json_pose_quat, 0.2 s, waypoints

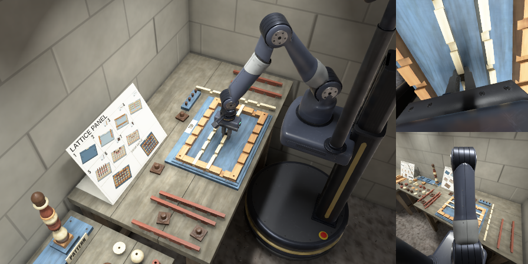R 391 215 39, 0 -1 -100, 100 0 0, 13. Base. Camera 35 1237 1227, 30 -61 -73, -90 -43 -1
{"arm": {"position": [0.391, 0.215, 0.039], "rotation": [0.003, 0.706, 0.708, -0.003], "gripper": 0.013}, "base": [0.000, 0.000, 0.000]}

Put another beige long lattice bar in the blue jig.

{"arm": {"position": [0.392, 0.216, 0.033], "gripper": 0.000}}
